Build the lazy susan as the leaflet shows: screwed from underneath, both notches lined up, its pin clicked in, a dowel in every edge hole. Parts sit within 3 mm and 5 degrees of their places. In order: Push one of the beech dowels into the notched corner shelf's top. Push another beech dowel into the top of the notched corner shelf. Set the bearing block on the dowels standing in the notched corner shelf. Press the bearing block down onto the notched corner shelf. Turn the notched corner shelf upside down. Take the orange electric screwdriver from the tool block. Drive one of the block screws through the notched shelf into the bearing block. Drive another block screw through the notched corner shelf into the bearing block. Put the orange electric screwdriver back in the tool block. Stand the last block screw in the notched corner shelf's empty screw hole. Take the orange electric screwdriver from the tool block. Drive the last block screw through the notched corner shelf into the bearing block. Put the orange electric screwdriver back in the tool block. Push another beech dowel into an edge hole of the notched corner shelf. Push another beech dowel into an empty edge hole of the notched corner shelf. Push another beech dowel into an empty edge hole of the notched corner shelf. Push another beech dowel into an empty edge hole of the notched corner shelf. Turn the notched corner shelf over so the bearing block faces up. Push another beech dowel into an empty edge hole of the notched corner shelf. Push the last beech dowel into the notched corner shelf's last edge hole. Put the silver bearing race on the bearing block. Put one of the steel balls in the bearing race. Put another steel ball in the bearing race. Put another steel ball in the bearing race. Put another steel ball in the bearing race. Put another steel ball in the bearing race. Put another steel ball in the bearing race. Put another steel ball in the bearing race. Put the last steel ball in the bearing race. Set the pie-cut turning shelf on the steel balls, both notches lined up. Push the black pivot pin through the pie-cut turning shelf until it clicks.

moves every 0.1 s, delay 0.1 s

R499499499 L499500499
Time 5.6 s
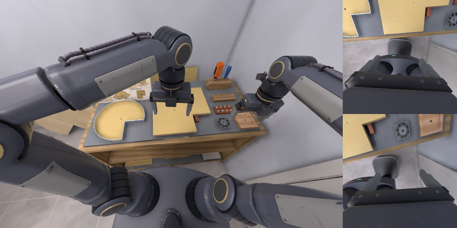C553 R579602319500600500600500495110e578534241 L500588316500600500600500495110e439531267 E503553

B502495506
B505482520
B510468537
B513459546
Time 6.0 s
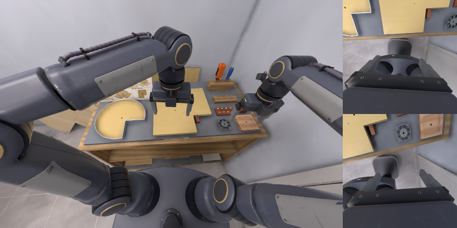C553 R579602319500600500600500495110e577534240 L501588316500600500600500495110e440531268 E503553

B514459547
R500500500 L500499500 B511468537
B505484519
hold
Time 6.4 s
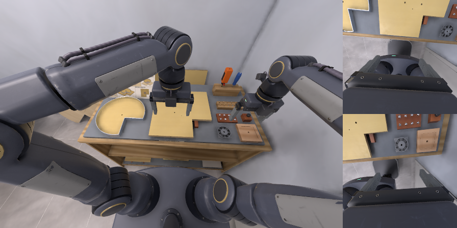C553 R578602319500600500600500495110e575534240 L500588316499600500600501495110e437531267 E503553

hold
hold
hold
hold
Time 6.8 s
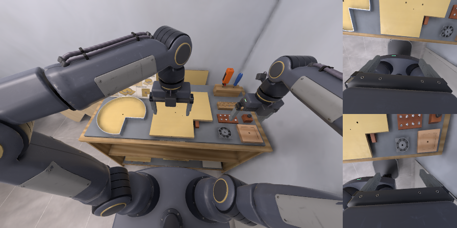C553 R579602319500600500600500495110e578534241 L500587316500600500600500495110e440531267 E503553

hold
hold
E499500
E486499
E462498
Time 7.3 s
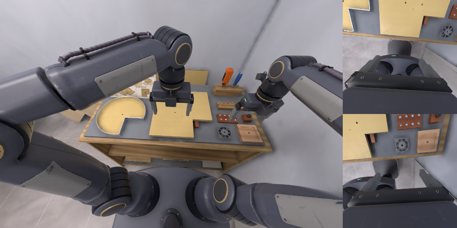C553 R578602319500600500600500495110e578534242 L500587316500600500600500495110e439531267 E503553

E440496
E433496
E449496
hold
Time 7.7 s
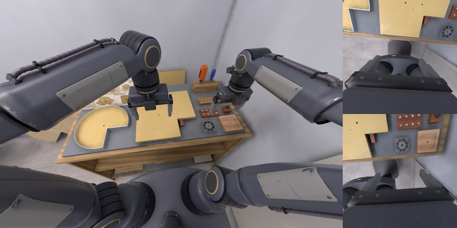C552 R556602334500600500598500518110e573534259 L481588314500600500598500518110e433531252 E490552

hold
hold
hold
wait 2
R498506511500500500460 L490506503500500499500
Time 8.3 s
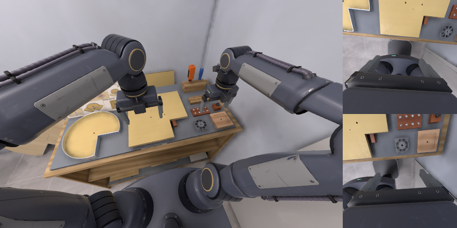C552 R549602338500600500597500525110e571535263 L475588312500600500597500525110e432531247 E486552

R496514524500500500460 L480513508501500497500
R494522538500500500460 L469520515501500496500
R493527546 L461525518501500495500
R493531553 L456529520502500494500
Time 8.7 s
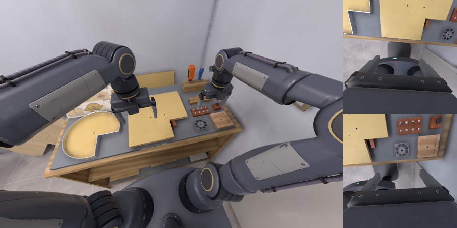C552 R548608347500600499597500525110e572535275 L468593316503600501597497524110e429532246 E486552

R493531554501500500460 L455529520502500494500
R493531554501500500460 L454529521502500494500
R493531554501500500460 L455529520502500494500
R492531554501500500464 L454529520502500494500
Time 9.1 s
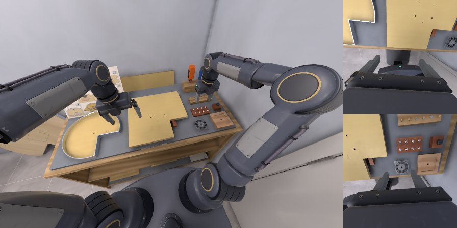C552 R545622370500600499597500525056e571542300 L449606325513599503596487524110e426533248 E486552

R492531554 L455529520502500495500
R493531554 L458527519502500495500
R493532554 L461525517502499495500
R493532551 L470519513
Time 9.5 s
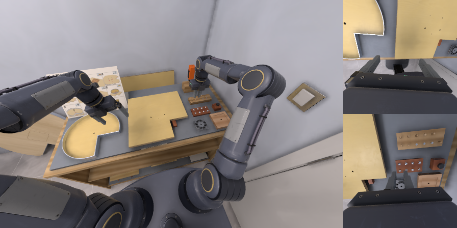C552 R542636394500600499597501525020e565556322 L429619333521598505595478524110e424535257 E486552

R494531545 L479513508501500498500
R496526533 L489506504
R497519521
R499509510
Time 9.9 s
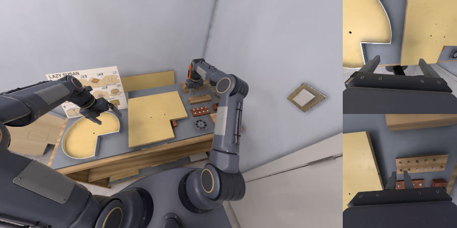C552 R539649413500600499597501525020e557575338 L420625338525597506594474524110e422537264 E486552

R500502503
hold
hold
hold
hold
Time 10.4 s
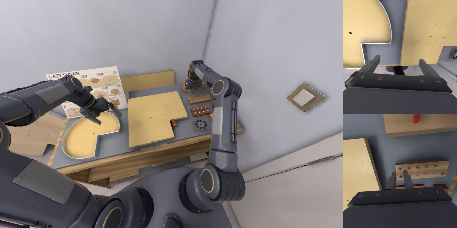C552 R538652416500600500597500525020e556578340 L420625338525597506594474524110e422537264 E486552

R500498498 L501499498
hold
hold
L500499499
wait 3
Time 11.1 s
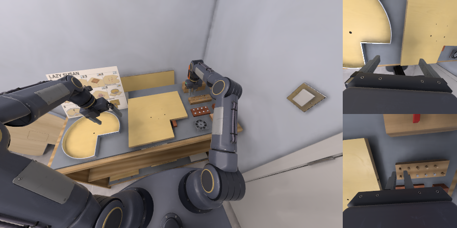C552 R538652416500600500597500525020e556578340 L420625338525597506594474524110e422537263 E486552

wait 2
R500509499
R501519499500500499500
R501523499
R500518499
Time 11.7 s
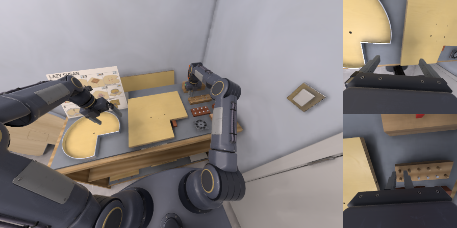C552 R539657416501600500597500525020e556580341 L420625338525597506594474524110e422537263 E486552

R500510498
hold
hold
hold
R500499499501500500480
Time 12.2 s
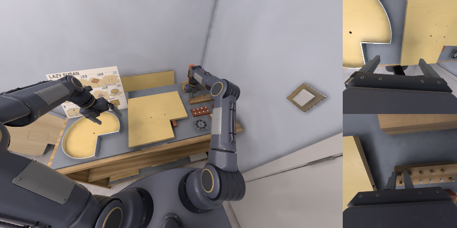C552 R539661415501600500597499525020e556581342 L420625337525597506594474524110e422537263 E486552

hold
hold
hold
hold
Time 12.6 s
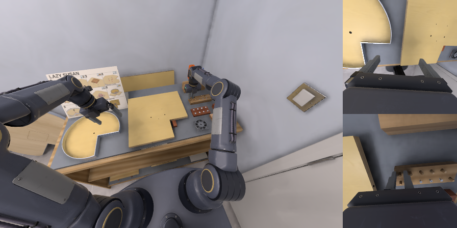C552 R539661415501600501597499525013e556581342 L420625337525597506594474524110e422537263 E486552

hold
R500498499
R500490499
R498479498e501496499
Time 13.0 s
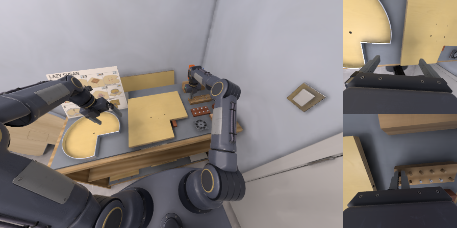C552 R539661415501600500597499525006e556581342 L420625337525597506594474524110e422537263 E486552

R489470492
R480467485
R467471476
R456478470499500500500
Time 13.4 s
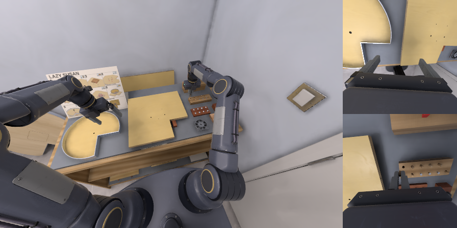C552 R534650413501600501597499525006e556574338 L420625337525597506594474524110e422537263 E486552

R450488466
R448496465
R449500465
R449500464 L500499499
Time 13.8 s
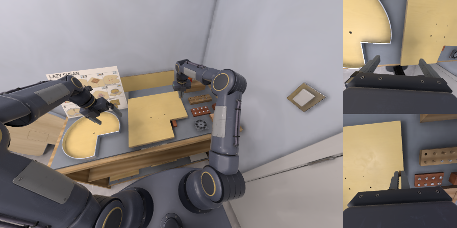C552 R514644399501600500597499525006e550564333 L420625338525597506594474524110e422537264 E486552

R450499465
R449499464
R449499464e479496496
R450500465
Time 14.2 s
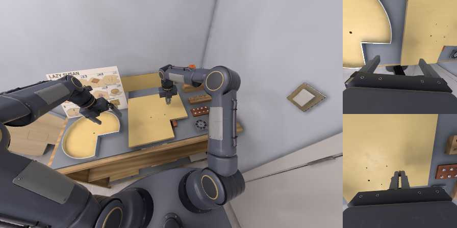C552 R492644384501600500597499525006e541559329 L420625338525597506594474524110e423537264 E486552

R452503467
R457507470
R467509477
R478509484
